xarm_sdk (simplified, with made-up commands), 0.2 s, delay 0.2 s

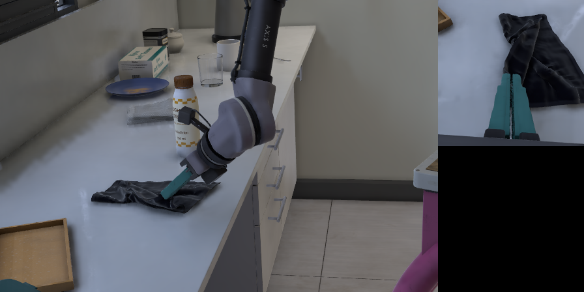R 815 171 865, 75 3 -66, 3 -100 0, 2. Camera -44 1128 1394, 57 -75 -33, -81 -59 -6
arm.set_servo_cartesian([814.6, 170.5, 865.2, -180.0, -48.5, 2.0])
arm.set_gripper_position(21)

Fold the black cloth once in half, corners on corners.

arm.set_servo_cartesian([814.0, 137.3, 886.3, -170.7, -47.3, -7.7])
arm.set_gripper_position(0)
